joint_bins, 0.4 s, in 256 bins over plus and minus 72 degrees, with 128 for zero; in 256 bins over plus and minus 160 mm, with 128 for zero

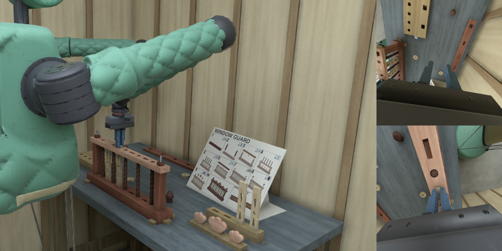R joints 109 2 -116 116 -83 59 17, 503 207 223, -1 1 -100, -100 -1 1, 8. L joints 106 62 -102 95 97 -91 -59, 802 483 393, 0 0 -100, 100 0 0, 30. Torso joints 773. Base. Camera -320 -1099 666, 66 72 -22, 74 -67 5

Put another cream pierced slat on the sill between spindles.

128 128 128 128 128 128 128 53 128 128 128 128 128 128 128 70 128 128 128 128
